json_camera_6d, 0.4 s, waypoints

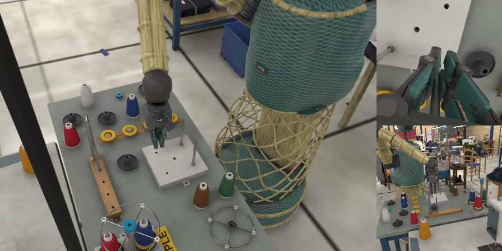R -102 46 1173, -6 70 71, -94 19 -27, 8. Base. Camera 980, 6 -70 -71
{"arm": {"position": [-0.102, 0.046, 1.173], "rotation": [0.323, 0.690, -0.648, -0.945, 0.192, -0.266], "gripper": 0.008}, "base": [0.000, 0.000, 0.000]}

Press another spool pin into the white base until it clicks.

{"arm": {"position": [-0.104, 0.063, 1.192], "rotation": [0.315, 0.690, -0.652, -0.948, 0.190, -0.257], "gripper": 0.000}, "base": [0.000, 0.000, 0.000]}
